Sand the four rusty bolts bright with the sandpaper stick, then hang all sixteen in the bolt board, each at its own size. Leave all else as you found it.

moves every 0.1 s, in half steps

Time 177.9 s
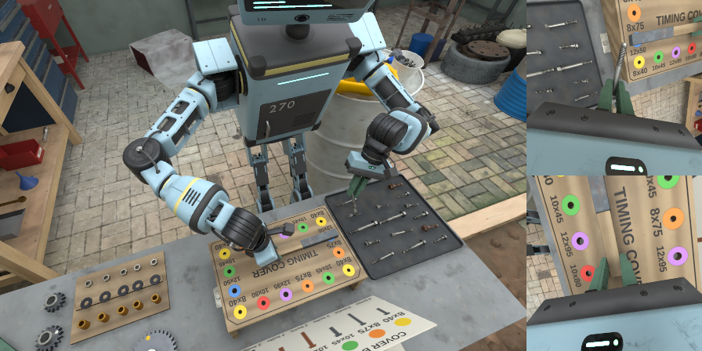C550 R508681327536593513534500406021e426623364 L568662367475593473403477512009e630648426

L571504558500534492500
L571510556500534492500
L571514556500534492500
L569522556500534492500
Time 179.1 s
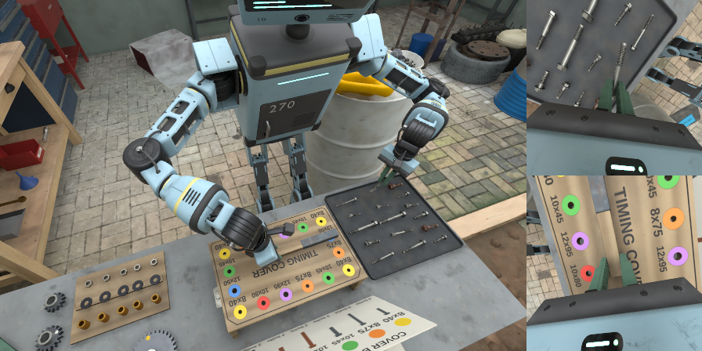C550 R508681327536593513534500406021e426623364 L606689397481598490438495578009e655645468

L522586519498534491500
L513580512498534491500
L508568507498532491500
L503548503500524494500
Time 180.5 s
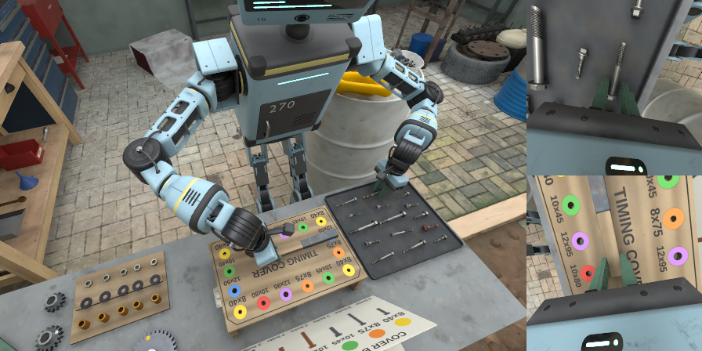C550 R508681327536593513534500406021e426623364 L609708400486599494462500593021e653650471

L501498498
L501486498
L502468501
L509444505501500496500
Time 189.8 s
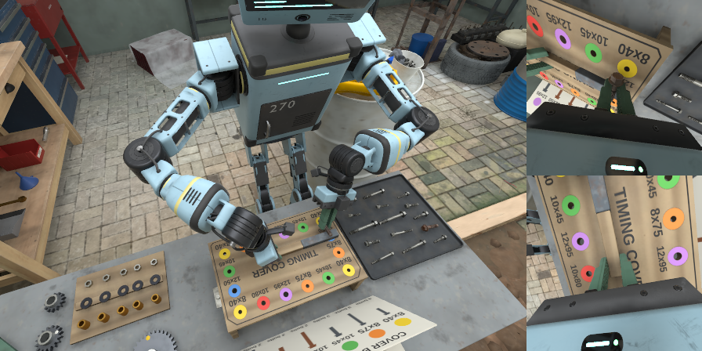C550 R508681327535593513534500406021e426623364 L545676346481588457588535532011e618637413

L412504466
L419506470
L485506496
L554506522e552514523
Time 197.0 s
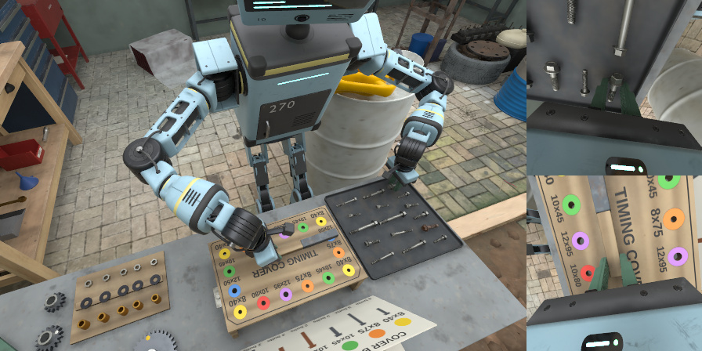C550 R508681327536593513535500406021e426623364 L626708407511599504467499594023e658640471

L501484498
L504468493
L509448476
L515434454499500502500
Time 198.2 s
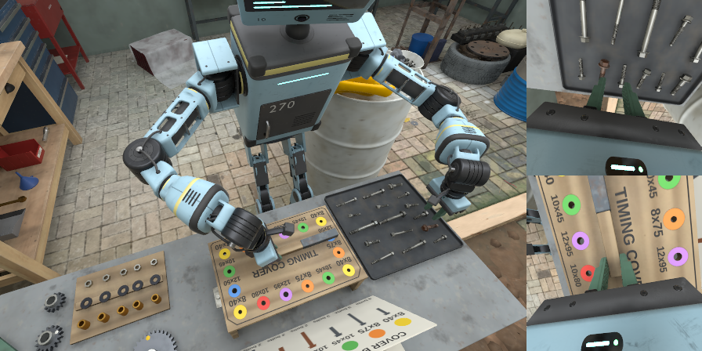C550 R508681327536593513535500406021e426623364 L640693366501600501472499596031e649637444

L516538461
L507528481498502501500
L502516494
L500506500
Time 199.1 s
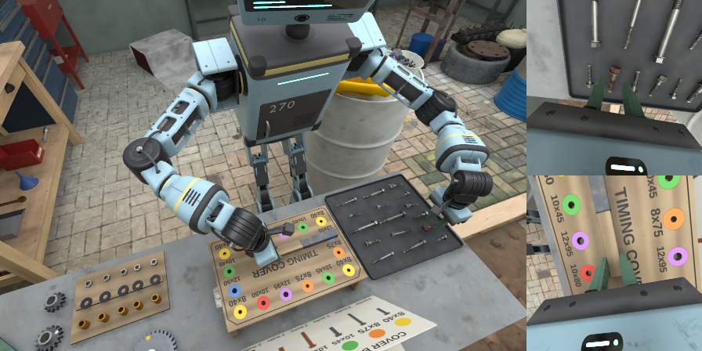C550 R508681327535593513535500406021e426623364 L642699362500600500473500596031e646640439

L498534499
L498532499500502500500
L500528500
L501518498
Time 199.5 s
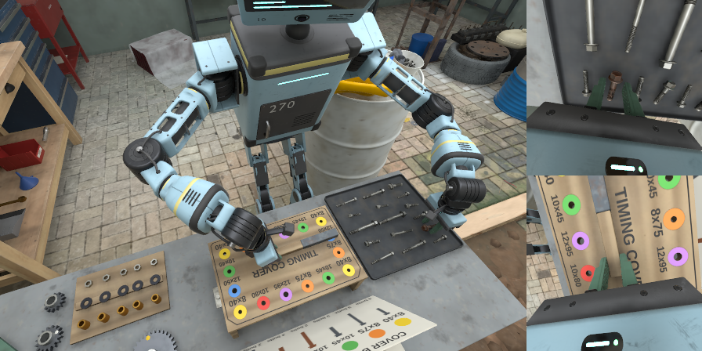C550 R508681327536593513535500406021e426623364 L642706362500600500474500596031e644642439

L500512500
hold
L500502500
L500500500500500500469
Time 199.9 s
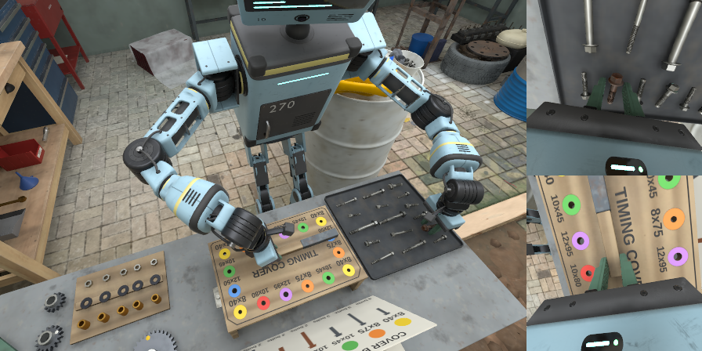C550 R508681327535593513535500406021e426623364 L642708362500600500474500596031e644643439

hold
hold
hold
hold
hold
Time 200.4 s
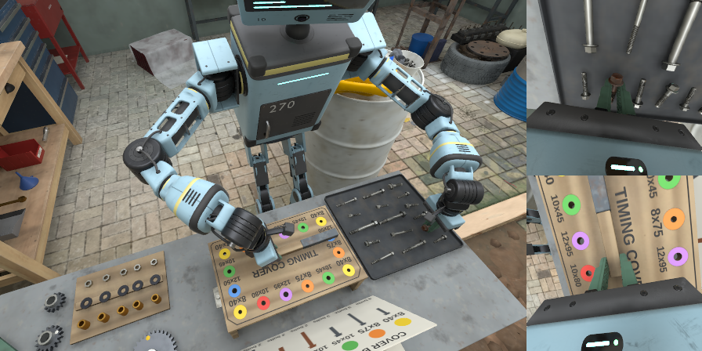C550 R508681327536593513535500406021e426623364 L642708362500600500474500596011e644643439

L500486500
L498468499
L491440495498508501500
L479420494494516500500
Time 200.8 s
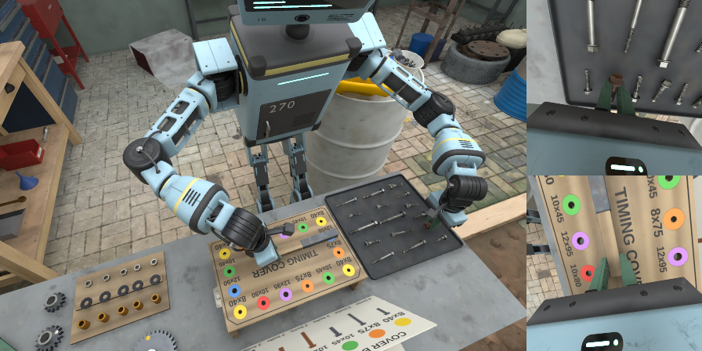C550 R508681327535593513535500406021e426623364 L641701362500600500476500597011e645640439

L464412489491524502500
L450416487489530503500
L434426485486534504500
L423434484486536504500
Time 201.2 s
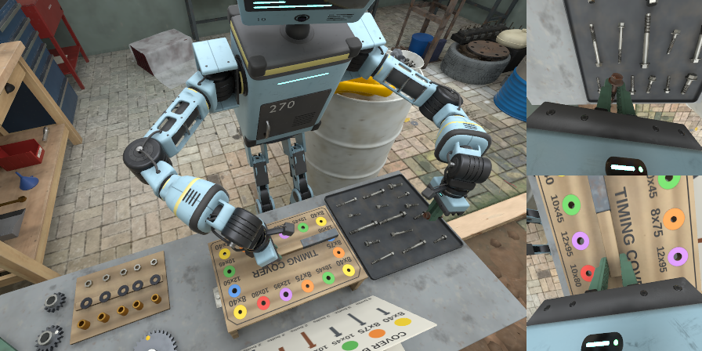C550 R508681327535593513535500406021e426623364 L630683359497600491497509600011e648635440

L416444482489534503500
L410452480489534503500
L405464483486534504500
L403468482486536504500
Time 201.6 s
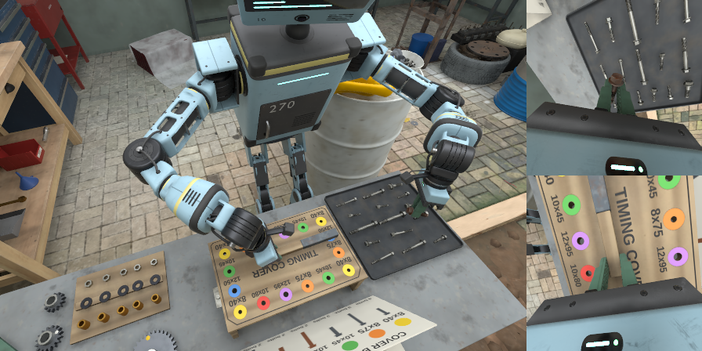C550 R508681327536593513535500406021e426623364 L611672355492598483523519596011e645633435

L401474482486536504500
L400478479486534504500
L399486481487534502500
L397488481487534502500
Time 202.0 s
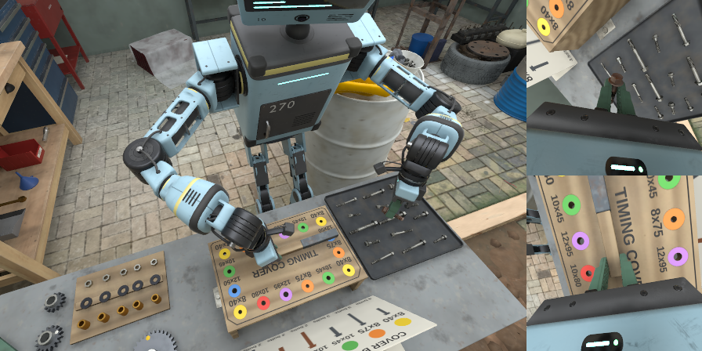C550 R508681327536593513535500406021e426623364 L589668351485596476546528584011e639633427

L397492483486534504500
L399496483486536504500
L397500483487536502500
L397504481487534502500
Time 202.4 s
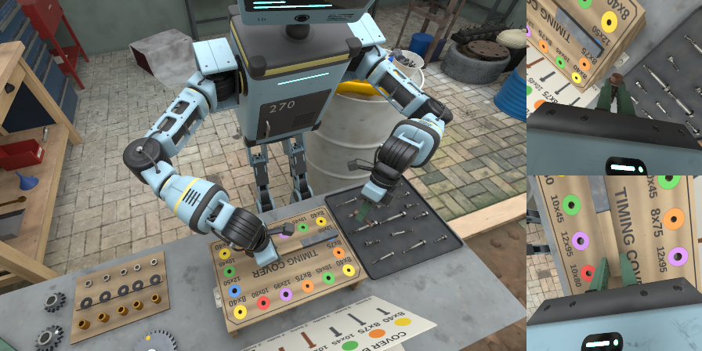C550 R508681327536593513535500406021e426623364 L569667348477593472564536568011e629635419

L399508483486534504500
L400514486486534504500
L413518485486532504500
L424520488489532503500
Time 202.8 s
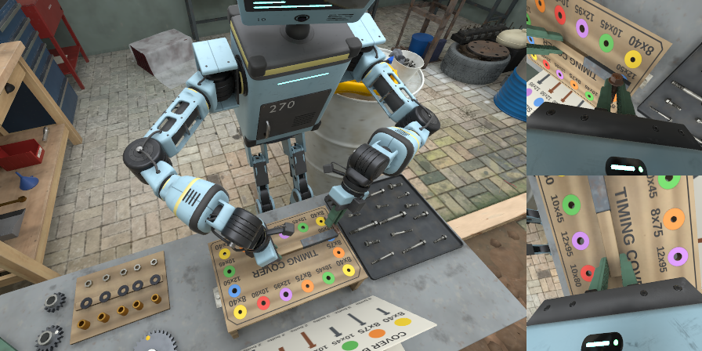C550 R508681327536593513535500406021e426623364 L545669344466589470579544543011e618637413

L450520494491524502500
L474518497493514502500
hold
L500502500500502500500
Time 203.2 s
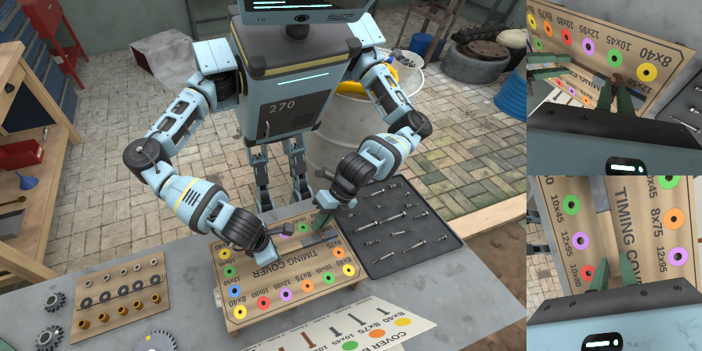C550 R508681327536593513535500406021e426623364 L538673343461587471583547531011e614639411

hold
hold
L500500500
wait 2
L538512519
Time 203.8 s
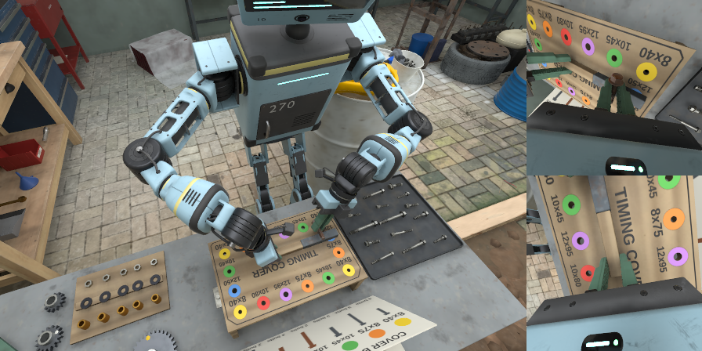C550 R508681327536593513535500406021e426623364 L538673343462588471583547531011e614639411

L564522531
L518522511
L445512482
R499502498 L408508467
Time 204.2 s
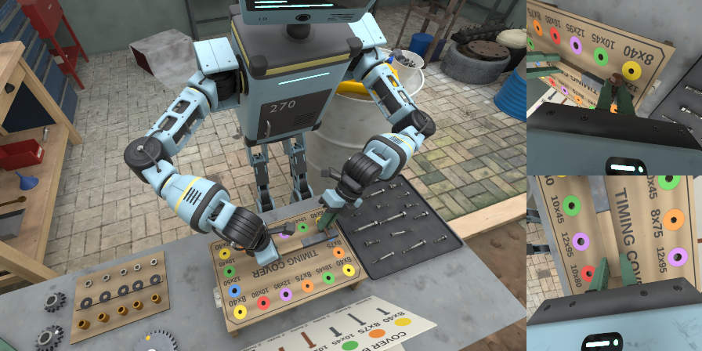C550 R508681327535593513535500406021e426623364 L540676344461587470583547530011e616641413

L415508469
L483508495
L554508522
L592508533
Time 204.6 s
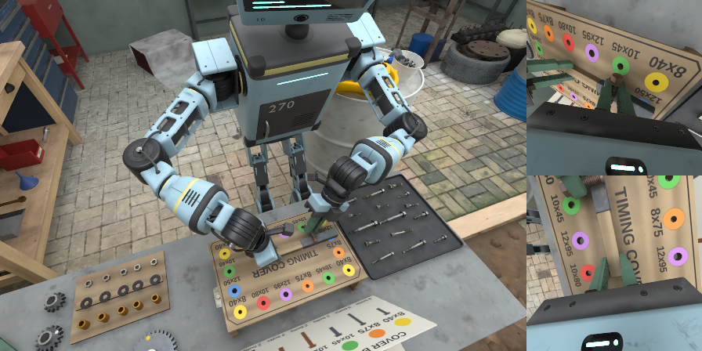C550 R508681327536593513535500406021e426623364 L536676343461587470583547530011e613640411

L583508530
L517508507
L447508481
L410508466
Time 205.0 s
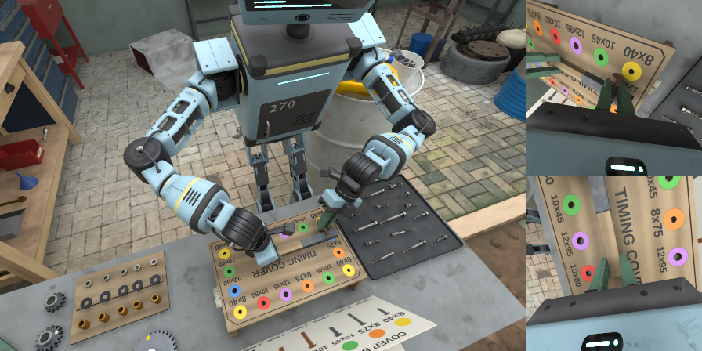C550 R508681327535593513535500406021e426623364 L540676344461587470583547530011e617640413

L418508468e420502466
L481508494
L552508521
L592508533
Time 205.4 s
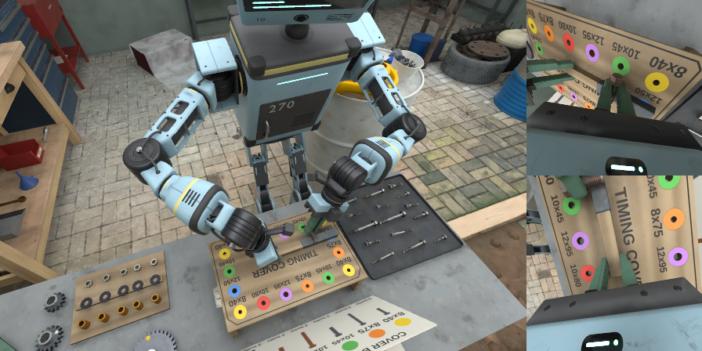C550 R508681327536592513535500406021e426623364 L535676343461587470583547530011e613641411

L584508533
L517508507
L447508481
L409508467
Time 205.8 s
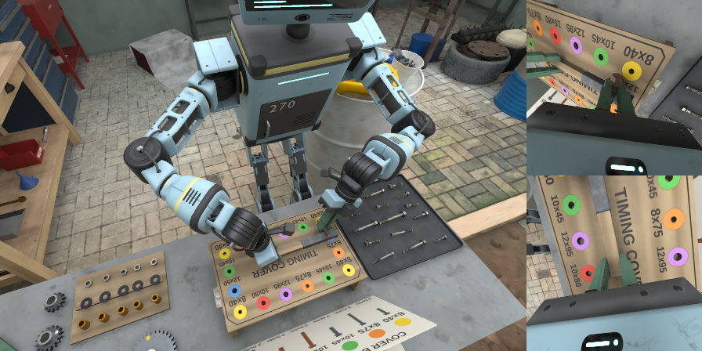C550 R508681327535593513535500406021e426623364 L540676344461587470583547530011e617641413

L416508467
L481508493
L552508521
L592508535
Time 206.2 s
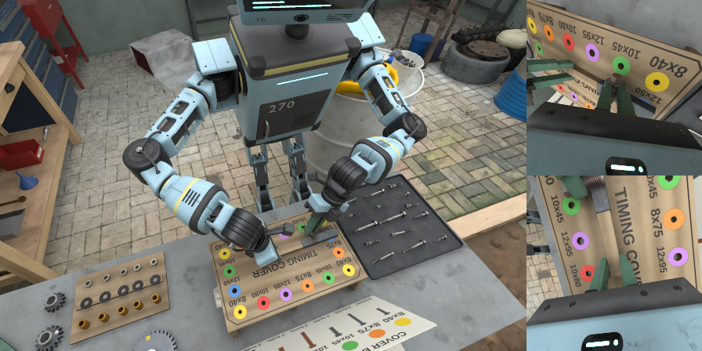C550 R508681327536592513535500406021e426623364 L533676342461587470583547530011e613640411

L584508533
L517508507
L447508481
L410508466
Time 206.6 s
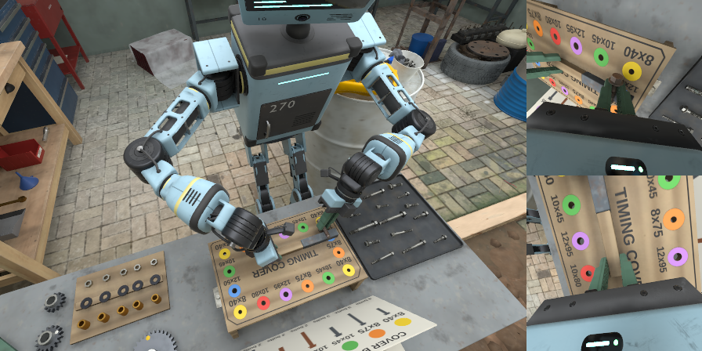C550 R508681327535593513535500406021e426623364 L540676344461587470583547530011e617640413

L418508468
L483508495
L552508521e547516526
L591508533
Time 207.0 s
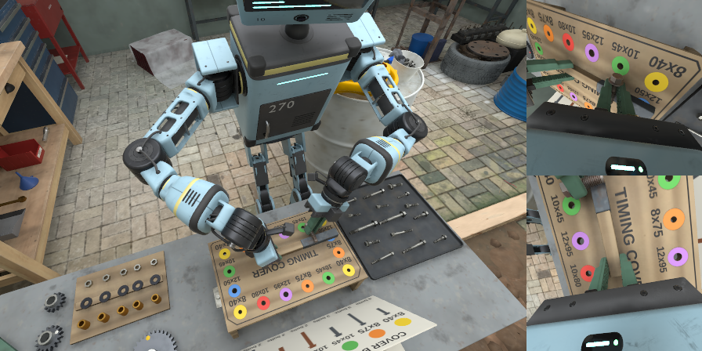C550 R508681327536592513535500406021e426623364 L536676343461587470583547530011e613641411

L582508532
L517508507
L447508481
L410508466
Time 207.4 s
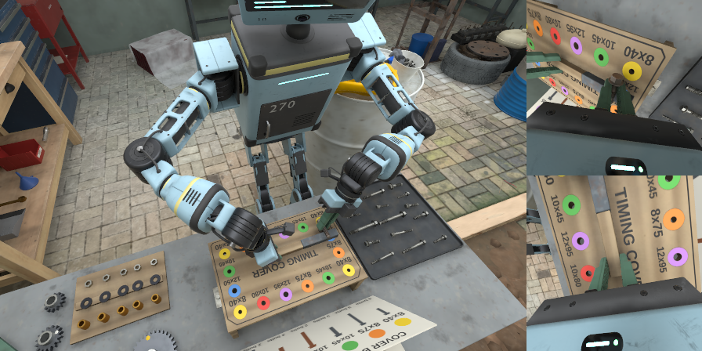C550 R508681327535593513535500406021e426623364 L543676345461587470583547530011e616641413

L418508468
L481508494
L552508521
L592508535
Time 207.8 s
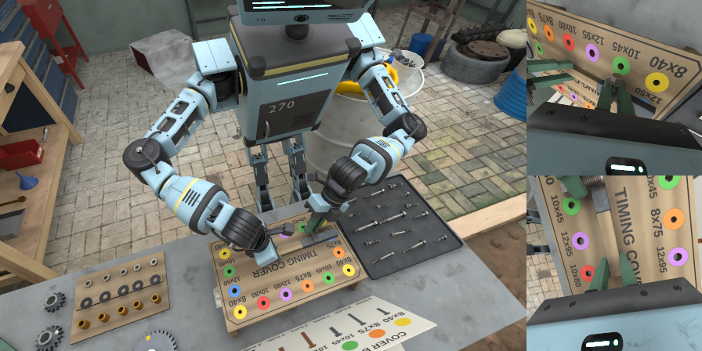C550 R508681327536592513535500406021e426623364 L535676343461587470583547530011e613640411

L584508533
L517508507
L446508478
L410508466
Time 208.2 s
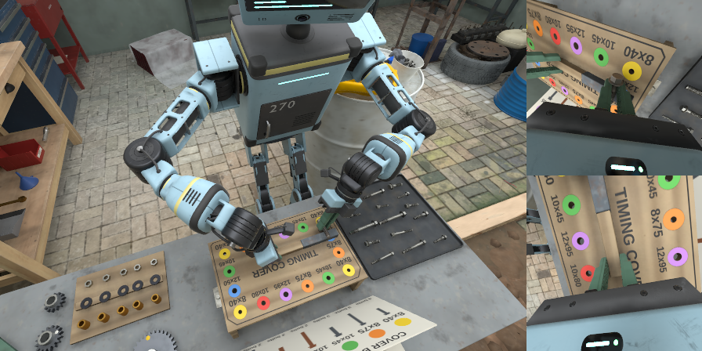C550 R508681327535593513535500406021e426623364 L543676345461587470583547530011e617640413

L417508470
L481508494
L546508520e539516524
L553508519e543516525
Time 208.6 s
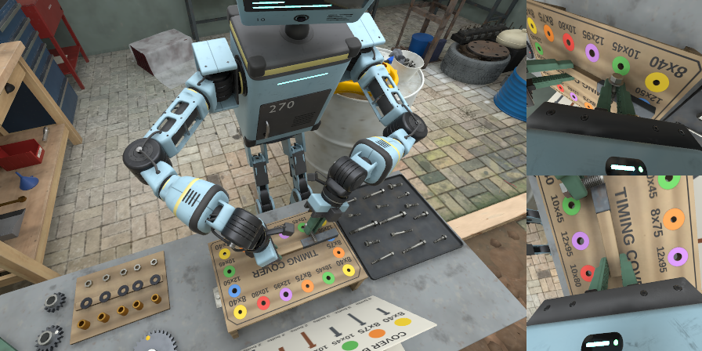C550 R508681327536592513535500406021e426623364 L533676342461587470583547530011e612641411

L522508509e516506511
hold
hold
L510498501
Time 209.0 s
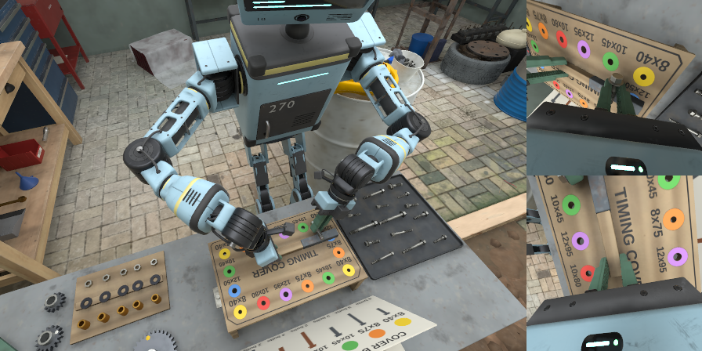C550 R508681327535593513535500406021e426623364 L538676344461587470583547530011e614641412

L522486502502498499500
L548474506502492499500
R500498500 L574472511504486499500
R499486504 L594480515509476496500
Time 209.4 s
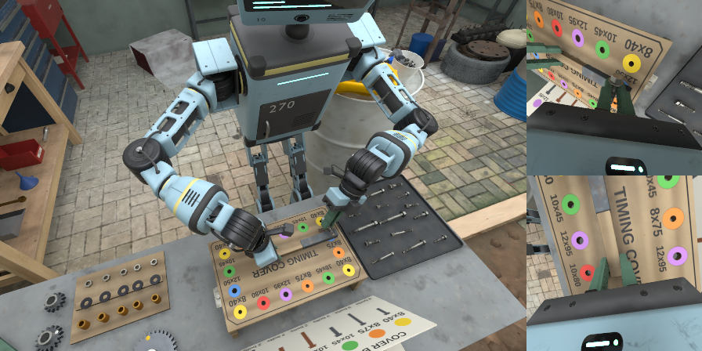C550 R508681326536593513535500406021e426623364 L548672345464588470581546536011e621639415

R495470511 L598486514514468496500
R481452528 L600490514514464496500
R467444549 L601494517512464495500
R454450566 L601500517512466495500
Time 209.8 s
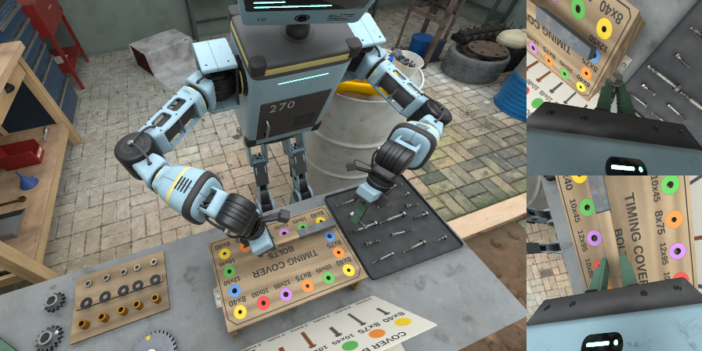C550 R504672332536593513535499406021e420619367 L570669348474592470570539559011e633636422

R446470580502500501500 L601504517514466496500
R444494584502502501500 L601508517514464496500
R445518582e433490558 L601510517512464495500
R449544575502502501500e440494557 L601516517512466495500
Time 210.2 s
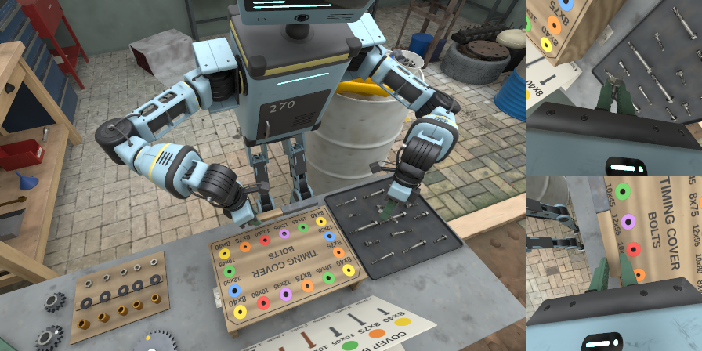C550 R493669349535593512534500406021e405617378 L592671352484595474553531579011e642634430

R456562566502504501500 L601520517514466494500
R466580553502504501500 L597526516514464496500
R474590538500504500500 L597530516512464495500
R481596528 L595538517512466495500
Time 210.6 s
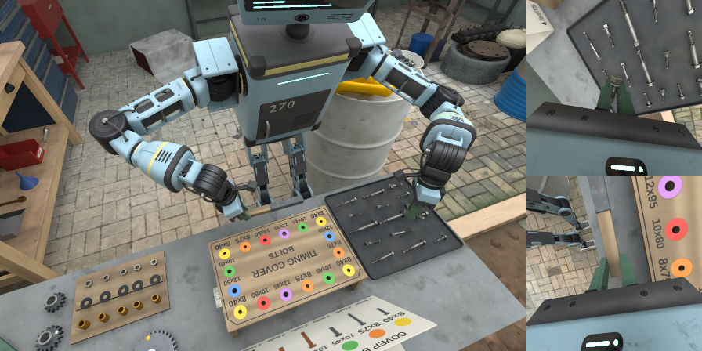C550 R485686361535593512531500405021e397619387 L613676356493598480530521593011e647633437

R486598519501504498500 L591544518514466496500
R492592512501504498500 L585552516514464494500
R496578505500504500500 L577560514512464493500
R498554501 L567572513512466495500
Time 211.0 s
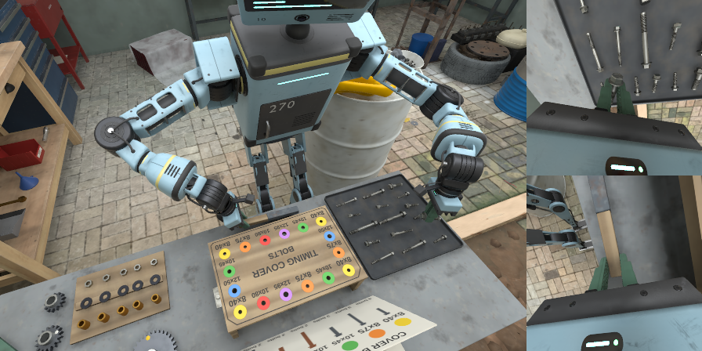C550 R482705365536593511528501404021e397624388 L632687359501599489505511599011e648635441

R499534502 L556580514512466495500
R500516500 L538578511512466495500
L521570508510470495500
L509552505507478496500
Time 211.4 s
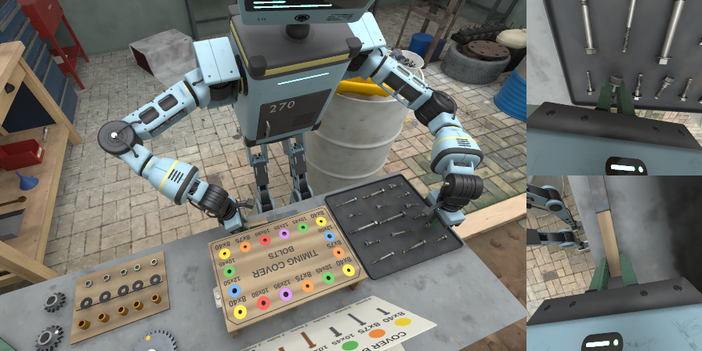C550 R483710365537592511528500404021e398626387 L641704362505600499480502598011e645641439

L504532501505486497500
L502514501502492499500
hold
hold
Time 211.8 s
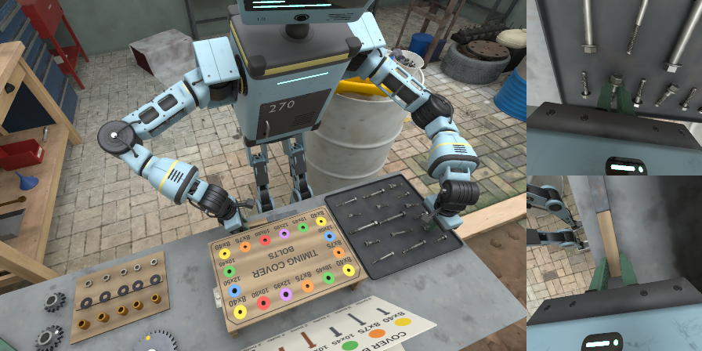C550 R482710365536593511528500404021e398626387 L642708362506600502473500596011e643642437

R500502500500500500512 L500506500500500500512
hold
hold
R501498498
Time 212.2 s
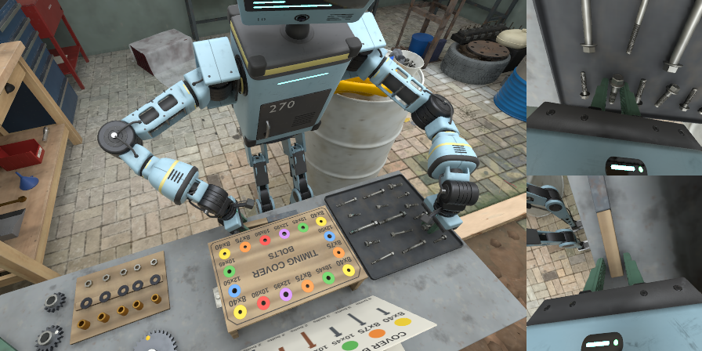C550 R482710365536592511528500404033e398626387 L642708362506600502473500596022e643642438

R501496498 L499500498
R501484498 L499486498
R497468497 L499468498
R487440496498502501500 L499438498
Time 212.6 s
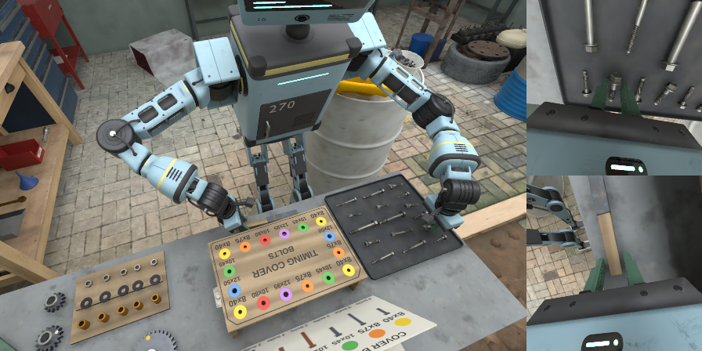C550 R482706364536592511528500404033e397625388 L642705362506600502473500596023e644641438

R477416493493502504500 L500414500
R466406488488504505500 L501398498
R455406483483506508500 L498398499
R446410478481506509500 L498408499
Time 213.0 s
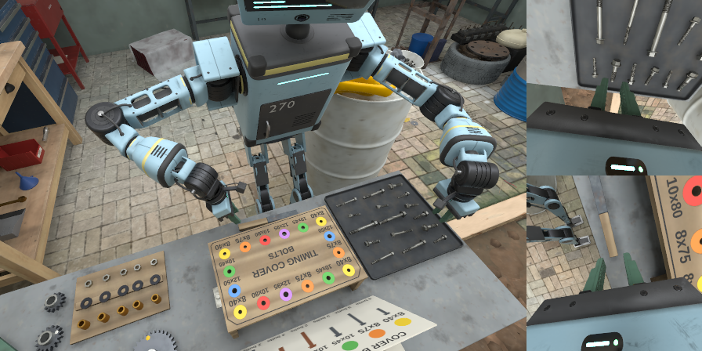C550 R475687362533594502525493403033e391616396 L641685362506600501473500596023e647633438

R440412476481506509500 L498420499
R434416475481506507500 L500444500
R431420474481506507500 L501466498
R427424472481506509500e478484560 L501486498
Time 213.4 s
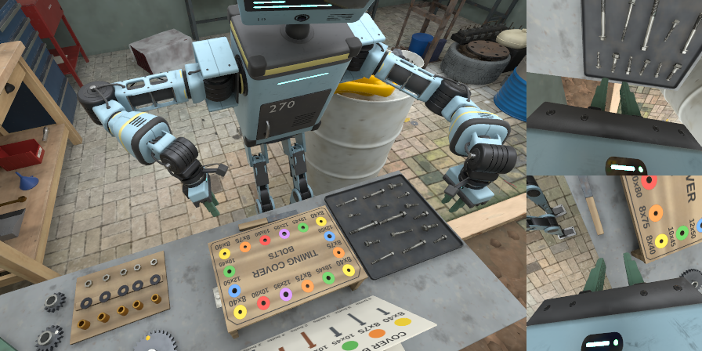C550 R461668356527595486521480404033e384608409 L641672362506600502473500596023e649627437

R423428471481506509500
R419432470481508509500 L500500500
R417438470481508509500
R421450471481506507500
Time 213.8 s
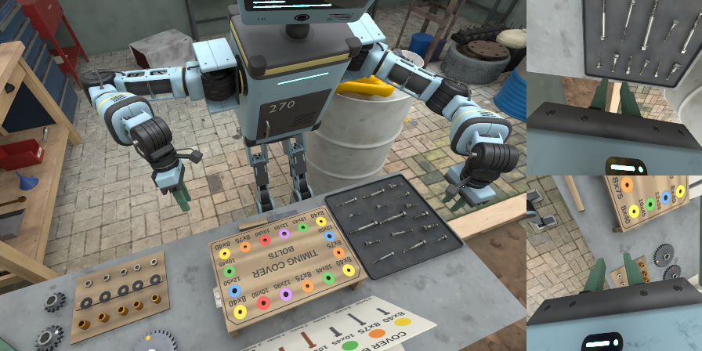C550 R444653350520594471518467407033e380606423 L641671362506600502473500596023e648627437

R429462473483506508500
R448478479488504507500
R467490486491504504500
R483498493
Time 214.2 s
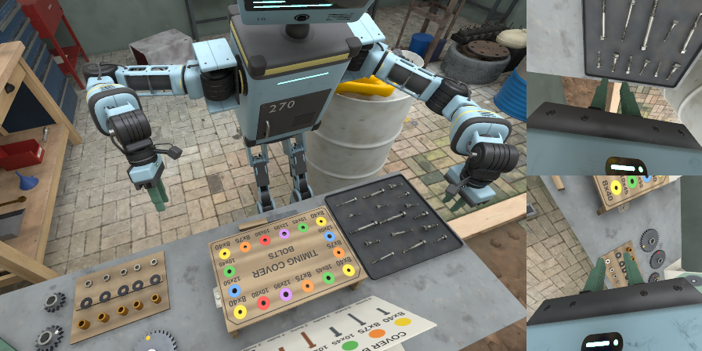C550 R432648345515591461516459410033e379604430 L641671362506600502473500596023e648627437

hold
hold
hold
B499498498
B498493492
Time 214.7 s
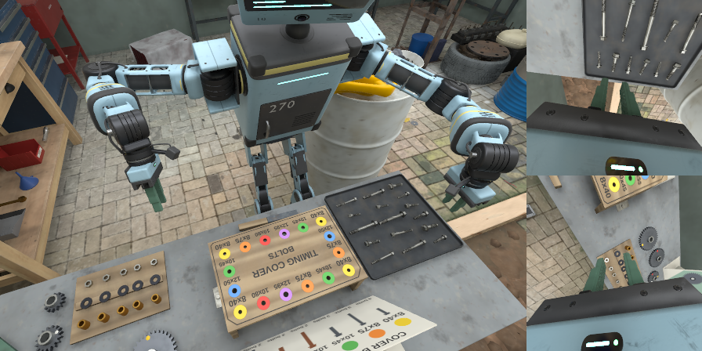C550 R431648345515591461516459410033e379604431 L641671362506600502474500596023e648627436

B496485483
B493478474
B491473467
B491470462
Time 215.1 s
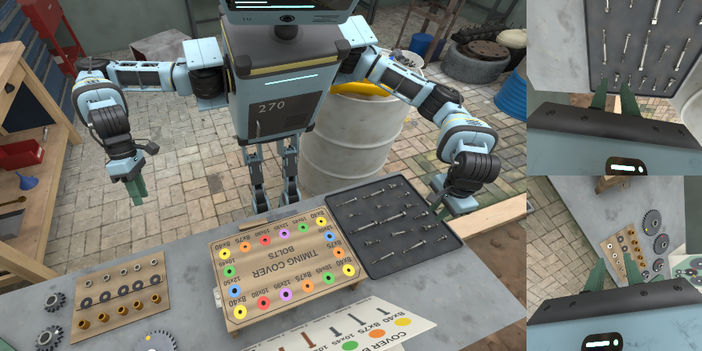C550 R413648351512591460509459409033e368604440 L624671352506600501481500598023e636627427

B490468460
B490468461
B491470464
B492475469
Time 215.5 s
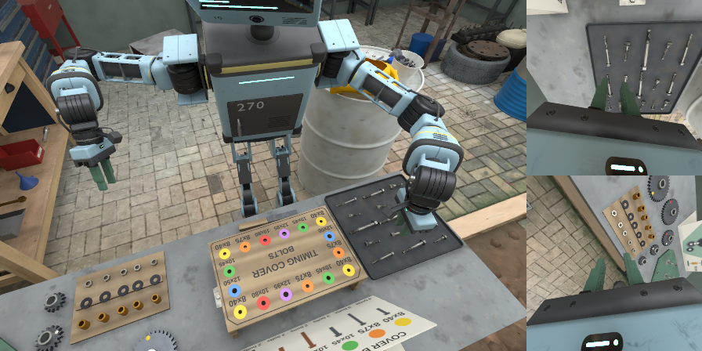C550 R385648364507591459498459409033e351604457 L595671340506600501492500600023e616627413

B494480475
B496487484
R504498499 B499495493
hold
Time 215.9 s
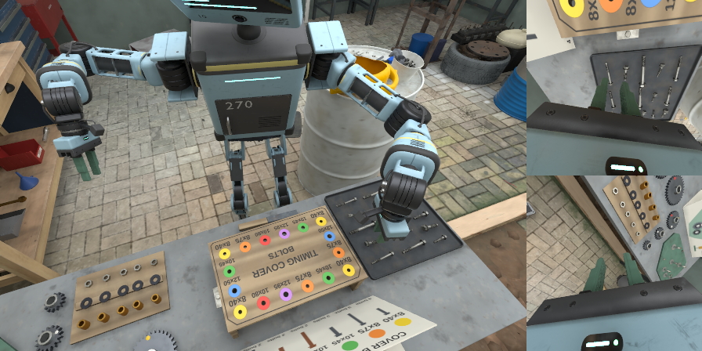C550 R373648371505591458494458409033e344604466 L581671336507600500498500600023e606627407

hold
hold
hold
hold
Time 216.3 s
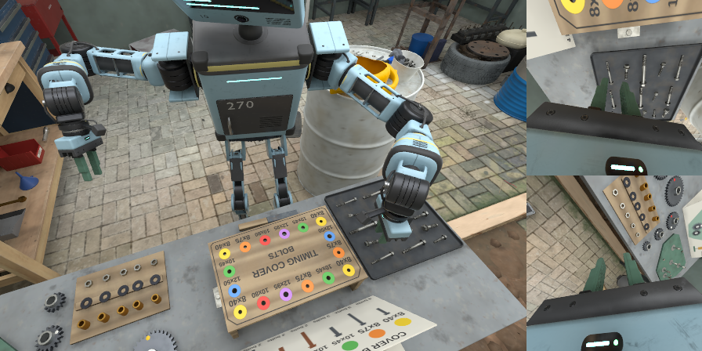C550 R374647370505591458494459409033e344604466 L582671336506600500497500600023e607627407

hold
hold
L503486503
L508468509
